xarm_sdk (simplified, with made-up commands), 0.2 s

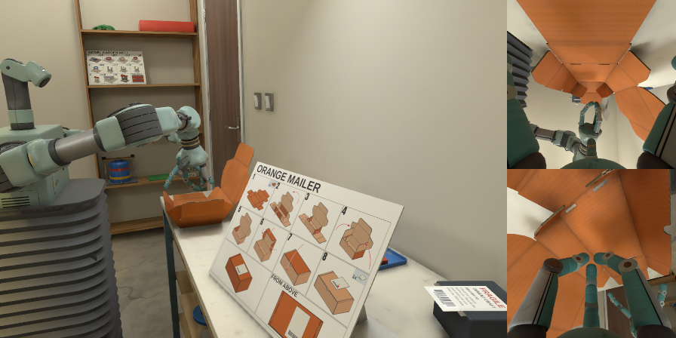R 548 -42 117, 17 17 -97, -49 87 7, 9, tips 0 -12 147, 11 6 147, -11 6 147. L 534 183 87, 0 -77 -64, 86 33 -39, 142, tips 0 109 127, 95 -55 129, -95 -55 129. Base. Camera 408 -1239 451, 26 94 -23, 96 -27 -2
right.set_servo_cartesian([548.5, -41.6, 116.5, 176.1, 13.5, -151.7])
right.set_gripper_position(54)
right.move_thumb(0.0, -12.4, 146.9)
right.move_index(10.9, 6.2, 146.7)
right.move_middle(-11.0, 6.1, 147.0)
left.set_servo_cartesian([533.9, 182.6, 86.6, -148.7, 41.3, 132.6])
left.set_gripper_position(850)
left.move_thumb(0.0, 109.0, 127.2)
left.move_index(95.2, -54.9, 129.1)
left.move_middle(-95.5, -55.3, 128.7)
base.move(0.0, 0.0, 0.0)

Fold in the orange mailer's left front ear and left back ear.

right.set_servo_cartesian([546.8, -42.4, 92.8, 176.1, 13.4, -151.2])
right.set_gripper_position(53)
right.move_index(11.0, 6.6, 146.4)
right.move_middle(-11.1, 5.7, 147.0)
left.set_servo_cartesian([529.7, 175.9, 84.9, -148.2, 42.2, 133.4])
left.move_thumb(0.0, 109.1, 127.0)
left.move_index(95.5, -55.1, 128.8)
left.move_middle(-94.7, -55.0, 129.2)
base.move(0.0, 0.2, 0.0)
